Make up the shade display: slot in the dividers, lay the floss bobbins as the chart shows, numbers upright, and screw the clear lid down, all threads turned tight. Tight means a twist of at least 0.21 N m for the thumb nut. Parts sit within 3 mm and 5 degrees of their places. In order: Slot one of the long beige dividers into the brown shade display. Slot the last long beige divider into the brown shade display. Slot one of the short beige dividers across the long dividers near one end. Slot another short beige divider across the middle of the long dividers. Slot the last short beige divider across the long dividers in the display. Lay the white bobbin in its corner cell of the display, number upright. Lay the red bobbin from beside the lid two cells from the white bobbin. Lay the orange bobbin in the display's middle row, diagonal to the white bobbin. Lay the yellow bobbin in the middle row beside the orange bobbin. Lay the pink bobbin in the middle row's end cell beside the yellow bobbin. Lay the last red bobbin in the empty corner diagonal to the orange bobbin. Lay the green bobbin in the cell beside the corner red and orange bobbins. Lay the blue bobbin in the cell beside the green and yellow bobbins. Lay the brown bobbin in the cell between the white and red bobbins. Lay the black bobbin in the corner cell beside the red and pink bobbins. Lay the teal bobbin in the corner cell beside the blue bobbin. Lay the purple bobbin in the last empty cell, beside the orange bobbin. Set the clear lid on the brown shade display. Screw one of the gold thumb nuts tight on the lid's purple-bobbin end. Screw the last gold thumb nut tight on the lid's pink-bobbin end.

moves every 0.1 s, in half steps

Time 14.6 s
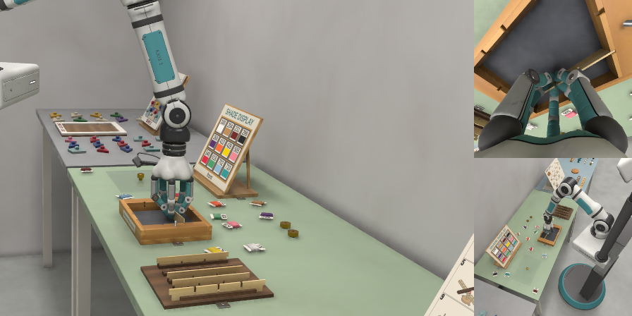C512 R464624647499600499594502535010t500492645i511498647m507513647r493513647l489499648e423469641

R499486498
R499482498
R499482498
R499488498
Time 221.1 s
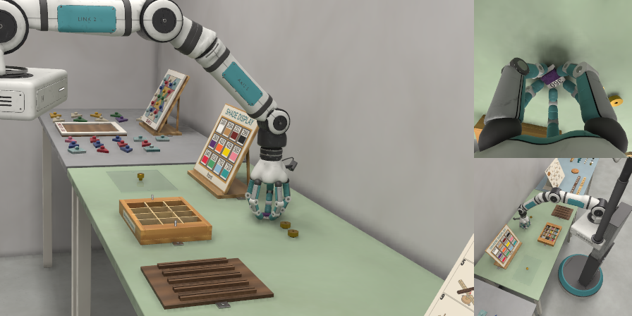C512 R527629672500600500486500401037t500472646i522493647m515521646r485522646l476493646e453505638

Ri492502496m497494498r503494498l508502496
Ri493501497m496494497r503494497l507502497
hold
Ri494502497
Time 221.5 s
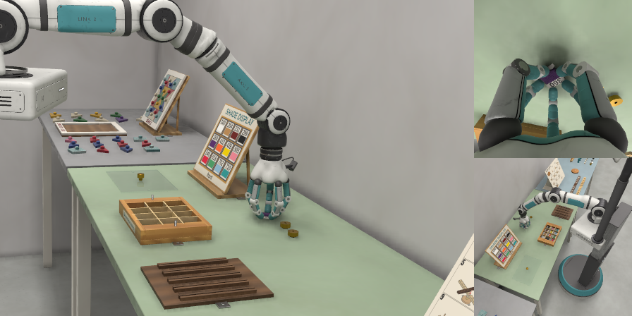C512 R527629672500600500486500401033t500476645i522493646m514520646r486520646l476492646e453505638

R496488499500498500500
R496466499500496500500
R480440497500480500500
R447424490500456500500
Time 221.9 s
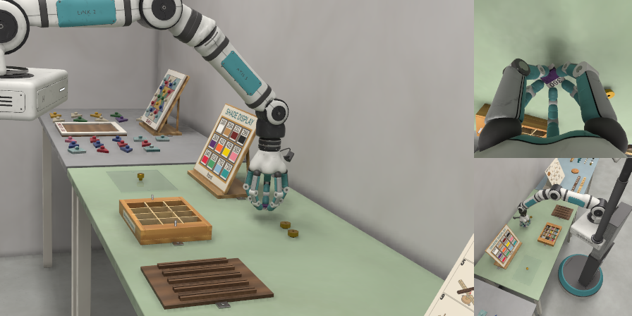C512 R525621672500600500497500400033t500476645i522493646m514520646r486520646l476492646e452498638

R417432484500432500500
R393460482500414500500
R385486480499404502500
R387496481499402502500
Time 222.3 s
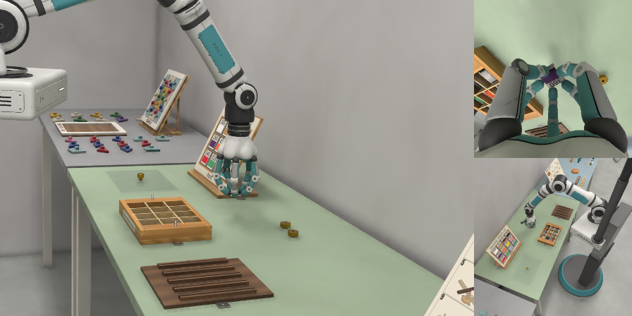C512 R502613668500600500558499418033t500476645i522493646m514520646r486520646l476492646e444475638

R391498482499402502500
R393498482499402502500
R391498482500402500500
R387498481500402500500
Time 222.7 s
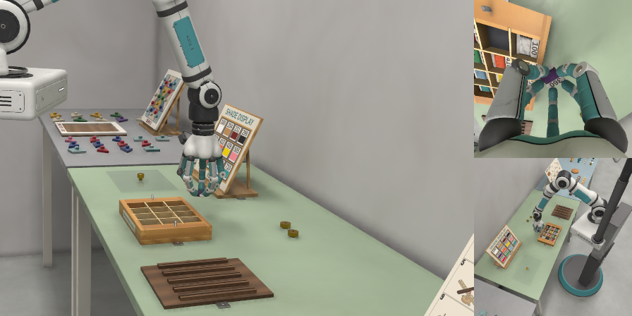C512 R479613665501600500597499478033t500476645i522493646m514520646r486520646l476492646e436463639

R383500480499408502500m498495498r503496498
R381502481499416502500
R399510484499436502500
R433522487499464502500
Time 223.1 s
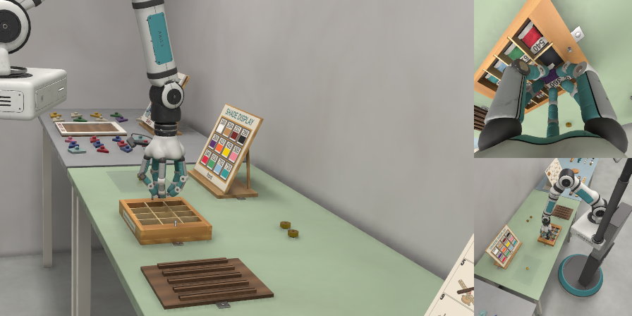C512 R457615661500600500595500532033t500476645i522493646m514520646r486520646l476492646e429456641

R467522491500484500500
R488510497
hold
hold
hold
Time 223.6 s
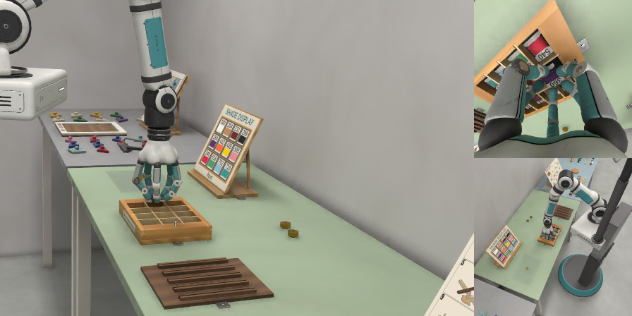C512 R454617661500600500594500535033t500476645i522493646m514520646r486520646l476492646e429458643

R499508504
R499516510500502500500
R500516508
R499508502
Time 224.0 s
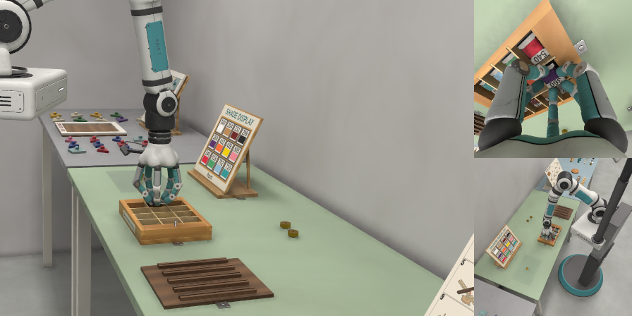C512 R454620663500600500594500535033t500476645i522493646m514520646r486520646l476492646e430460645

R499504498
R499500498
hold
hold
Rt500502500i497501499m499497499r501498499l503501499
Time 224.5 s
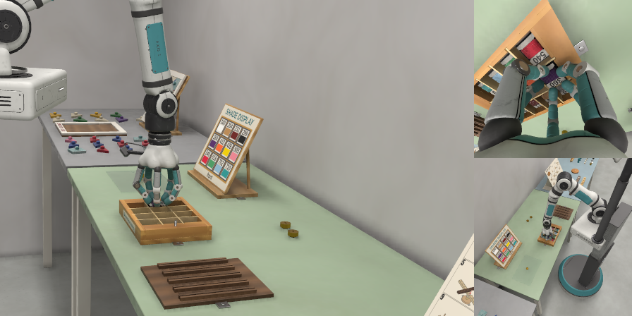C512 R454621663500600500594500535033t500476645i522493646m514520646r486520646l476492646e430461645

Rt500501500i500500501m500500501r501500500l501500500
Rt500499500i501500500m500501500r500501500l499500500
Rm501501500r499501500
Rt500498500i502499500l499499500
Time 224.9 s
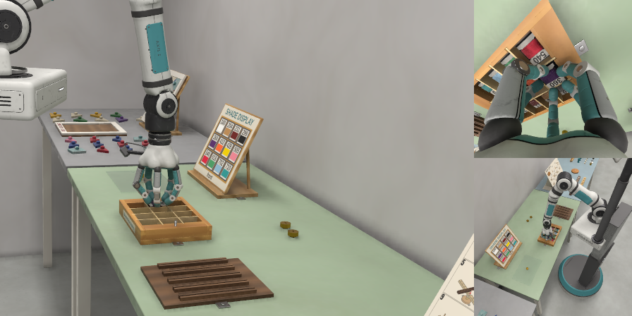C512 R454621663500600500594500535034t500475645i522493646m514521646r486521646l475492646e430461645

Rt500498500i502499500m502501500r498501500l499499500
Rt500496500i504499500m502503500r498503500l497499500
Rt500497500i505499501l496499500
Rt500499500i505499501m501502500
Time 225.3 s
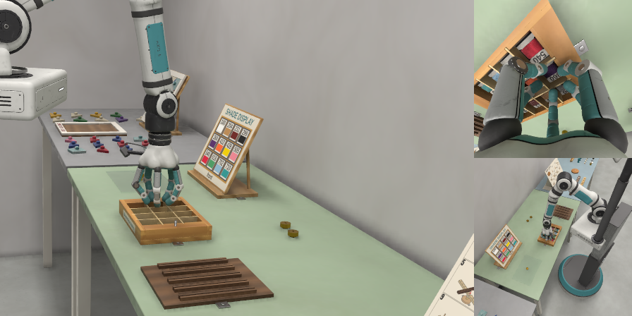C512 R454621663500600500594500535041t500471645i525492645m516523646r484524646l473491646e430461645

Ri504499501l497499500
Rl499499500
Ri503499501
Rl501500500
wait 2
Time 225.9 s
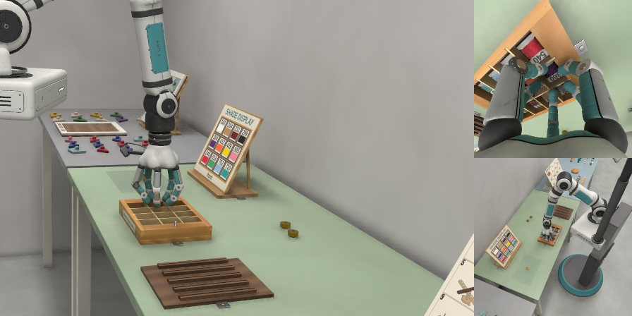C512 R454621663500600500594500535042t500472645i526492645m517524646r483524646l472490646e430461645

Ri503498501
hold
hold
R497476505t500499500i504499502m501501500r499501500l499500500
R493458519
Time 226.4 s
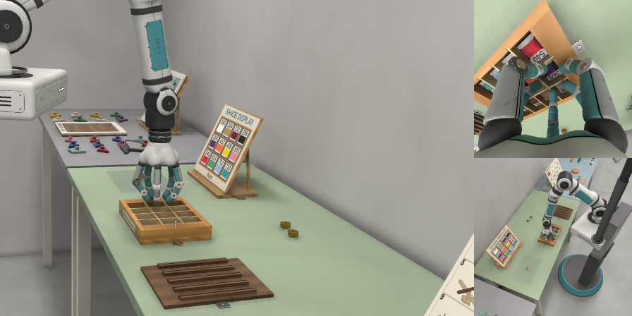C512 R454618664500600500594500534043t500471645i529491647m517524646r483524646l472490646e429459645

R480464559t500498500i503499500m501502500l498500500
R469482601t500498501m501502501r499501501
R465494625t500498501r499501501
R464498629t500498501m501501501l499500501
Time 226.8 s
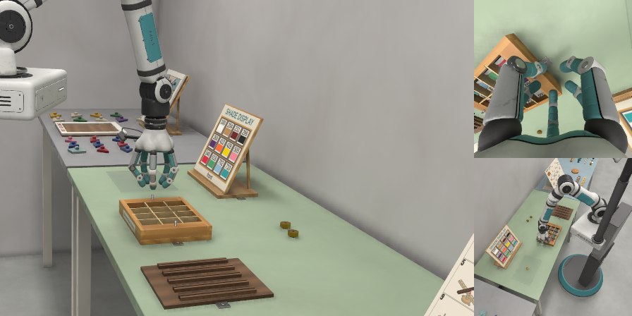C512 R449614682501600499594500535047t500469646i531490646m518526647r482526646l470490646e421458653

R462498627501498502500
R462496627m501500500r499500500
R462498627
R462498627
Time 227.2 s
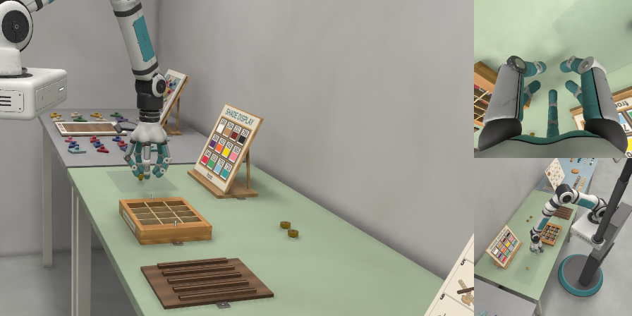C512 R441614714500600499594501535048t500468646i531490646m519526647r481526647l469490647e413465665

R464498627
R464498627
R465502625
R465506617502498499500
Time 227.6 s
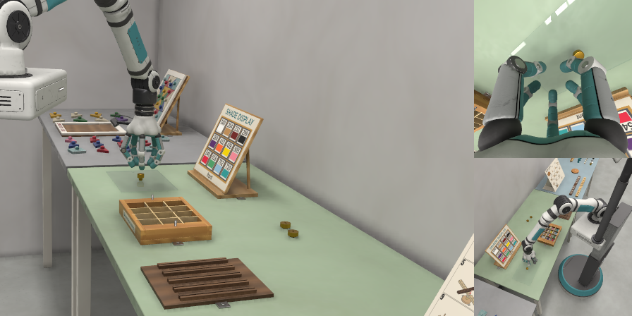C512 R433615742500600499594501535048t500468646i531490646m519526647r481526647l469490647e406477676

R472514590
R483520558
R493514525502500501500
R498504506
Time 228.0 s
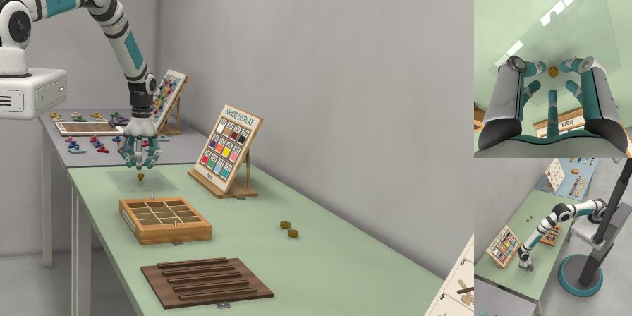C512 R430618753500600500593500536048t500468646i531490646m519526647r481526647l469490647e403488681

hold
hold
hold
R501518498t500501500i499500500m498498500r501499500l503501500
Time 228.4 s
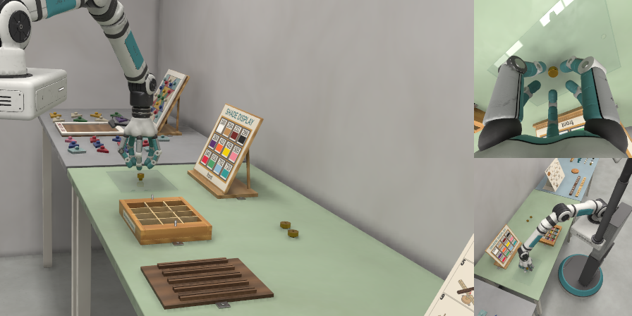C512 R430619753500600500593500536048t500468646i531490646m519526647r481526647l469490647e403488681

R503538497t500504500i496501500m496496500r503496500l506502500
R503542497
R501530498t500504500i496502500m497496500r503496500l505501500
R499520498t500504500i496502500r502497500
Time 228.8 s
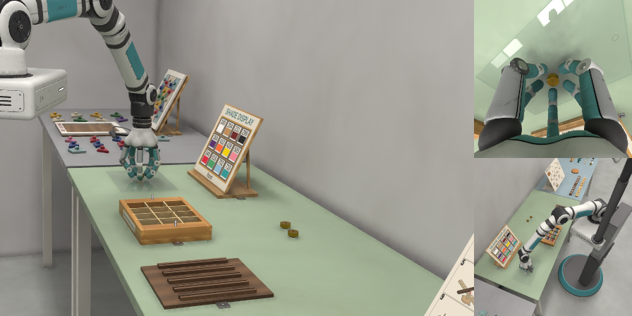C512 R431626753500600500593500536039t500472646i527491646m516522647r484522647l475492647e404494683

R499510498t500502499i497501499m498496498r503497498l505501498
Rt500508497i488504495m492489494r508490495l513504494
Rt500501500i498500500m500499500r501500500l499500500
Rt500503499i496501498m497496498r502496498l504501498
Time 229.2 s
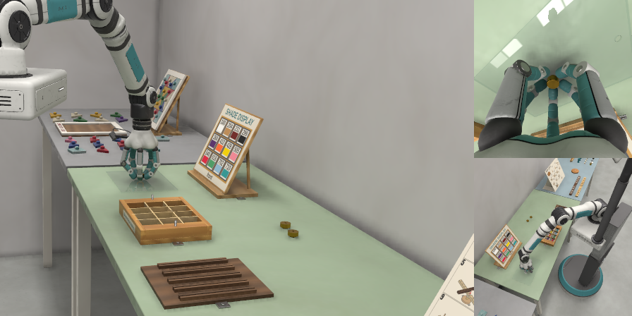C512 R431628753500600500593500536026t500477645i520493645m512516645r488517645l481494645e404495683

R499498498t500497502i504499503m504505503r497504503l493498503
Rt500499502i502499502m501502502r499502502l498500502
Rt500502501i499500502m500499502r500500502l501501502
Rt500505501i496501501m498497501r502497501
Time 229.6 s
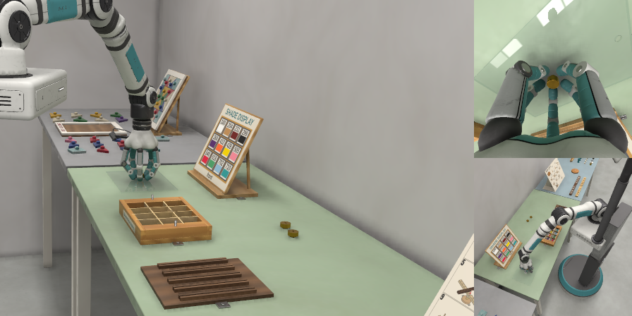C512 R431628753500600500593500536028t500478647i522493647m513517647r487518647l479494647e404495683

Rt500505500m497496500r503496500l505502500
Rt500505500i495502500m497496500r503496500l506501500
Rt500506500i494502500m497496500r503495500l505501500
Rt500506500i494502500m499499500r503495500l501500500
